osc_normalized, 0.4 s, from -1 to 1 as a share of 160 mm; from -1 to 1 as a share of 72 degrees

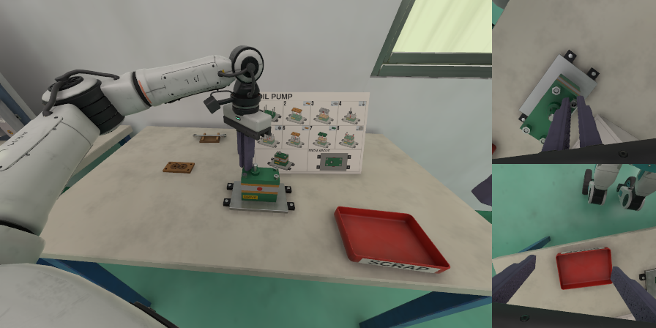R 400 -259 273, 0 1 -100, 0 100 1, 128. L 503 190 123, 1 0 -100, 42 91 0, 12. Base. Head 24 38. Camera 149 35 429, 72 32 -62, 40 -92 0

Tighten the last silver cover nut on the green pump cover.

[0.000, 0.000, 0.000, 0.000, 0.000, 0.000, -1.00, 0.003, 0.001, -0.001, -0.002, 0.003, -0.039, 0.58, 0.000, 0.000, 0.000, 0.000, 0.000]
